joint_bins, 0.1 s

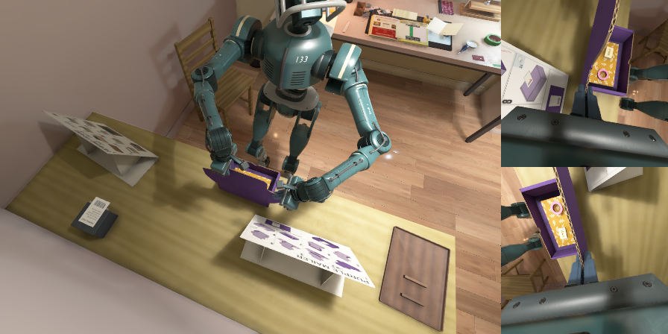R joints 94 3 -82 49 87 -98 -48, 582 -22 251, 1 1 -100, 100 8 1, 2. L joints 73 41 -66 74 102 -80 -57, 566 177 189, 4 -55 -84, -100 -8 0, 2. Torso joints 435. Base. Camera 865 234 1007, -40 -22 -89, -45 89 -2

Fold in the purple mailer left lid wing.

127 139 126 156 116 139 144 0 128 128 128 128 128 128 128 0 128 128 128 128
